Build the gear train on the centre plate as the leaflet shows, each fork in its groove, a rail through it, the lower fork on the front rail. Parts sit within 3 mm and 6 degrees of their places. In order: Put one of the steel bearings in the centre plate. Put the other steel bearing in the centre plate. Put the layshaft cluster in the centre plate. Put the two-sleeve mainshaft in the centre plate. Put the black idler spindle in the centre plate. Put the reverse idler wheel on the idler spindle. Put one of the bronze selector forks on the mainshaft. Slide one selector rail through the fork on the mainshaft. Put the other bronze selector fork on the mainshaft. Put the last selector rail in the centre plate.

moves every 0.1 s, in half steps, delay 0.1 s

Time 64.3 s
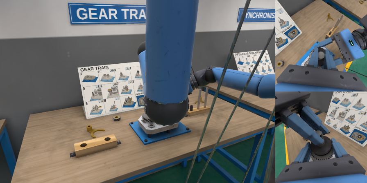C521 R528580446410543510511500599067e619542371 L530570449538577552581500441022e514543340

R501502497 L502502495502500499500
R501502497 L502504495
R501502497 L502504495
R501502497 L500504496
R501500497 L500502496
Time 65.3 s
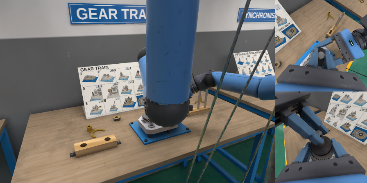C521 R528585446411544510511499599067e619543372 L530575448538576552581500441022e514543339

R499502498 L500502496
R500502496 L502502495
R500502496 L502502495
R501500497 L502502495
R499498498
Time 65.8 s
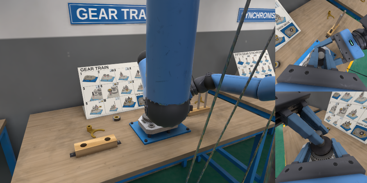C521 R528588446411544510511500599067e619543372 L530578448538576552580500441022e515543338

hold
hold
R501496497500500500500 L498492496
hold
hold
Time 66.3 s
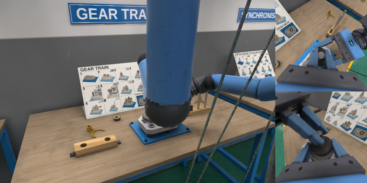C521 R528588446411544510511499599067e618543373 L530578448538576552581500441022e515543338

hold
R503494497500500500500
hold
hold
hold
hold
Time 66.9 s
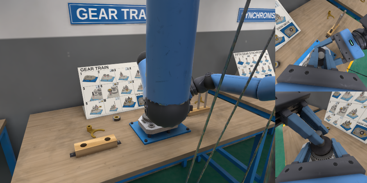C521 R528588446411544510511500599067e619543373 L530578448539576552581500441022e515543338

R501498497501500502511 L501498497500500500514
hold
hold
hold
hold
hold
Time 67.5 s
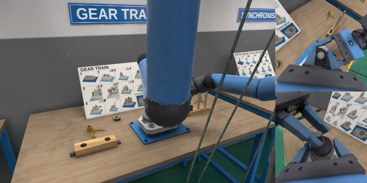C521 R528587446411544510511499599078e618543373 L530578448539576552581500441036e514543339

R508498499 L496498491
R523494497501502502500 L487494480
R541488493 L477486471
R556484493504500500500 L469478463500498500500
R559484496527496493500 L448474476501492502500
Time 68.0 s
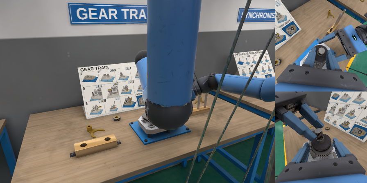C521 R533586446410543511512499599078e619542369 L527577445539576552581500441036e515543335

R552486504560488483500 L424478506502486506500
R542492510579480477500 L408492533503480507520
R532498519586476472500 L403516544503478507500
R525504522583474466460 L409540546502478506500
R520504526582474463460 L420562541501480502500
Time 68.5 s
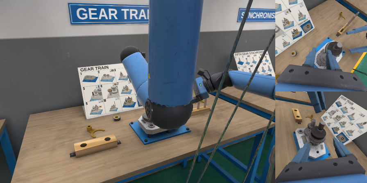C521 R546583447415547525494445584078e621540359 L507574447528576559588504453036e515543338

R519504524581470461460 L428574535500480500500
R517504523578468458500 L432580534498480501500
R517506523576468454472 L434582535498480501500
R517506525573466451500 L433580537500480500500
R516506526569462448500 L432576540500480500500
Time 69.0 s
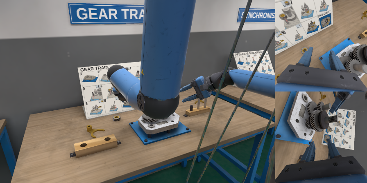C521 R551585454426554541448416517038e623539357 L486594457516577562595504470056e510543349

R515506524568460447500 L431574541499478498500
R514506522566460445500 L441562534498480496500
R516508521562460443500 L458542525498484496500
R518508521560458442500 L478524514498490496500
R517510519557456441500 L492508506
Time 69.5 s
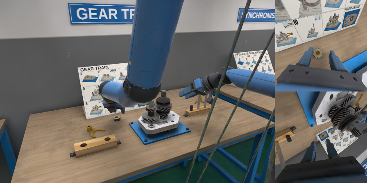C521 R556587461438559551422464448035e624539358 L470612467508577564599501487056e501539363

R516512517554454439500
R518514516551454437500
R518514516550452435500 L500500500
R516514517546450435500
R516514517543450433500
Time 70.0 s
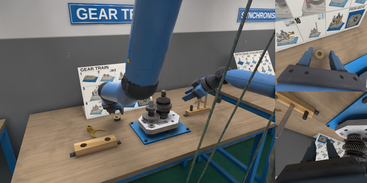C521 R560591466450564559456540419035e624540360 L469613468507577563599500489056e500538365

R516514517541450432500
R515516515538448431500
R517516514535446430500
R518516516531446430500
R518516516528446429500
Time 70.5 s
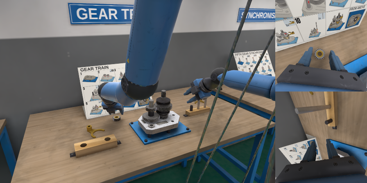C521 R565595470464569563535572440035e623541364 L469613468507577563599500489056e500538365

R518516516526444430500
R518518516522442430500
R518520516519442429500
R521520517517440427500
R522522521511450439500
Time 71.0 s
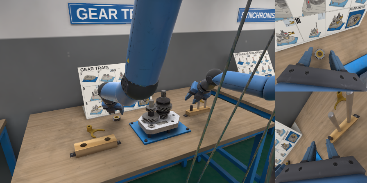C521 R570600475478574564594534492035e620542369 L469613468507577563599500489056e500538365

R522522521506468458500
R515516515502484480500
R507508506501494493500
hold
hold
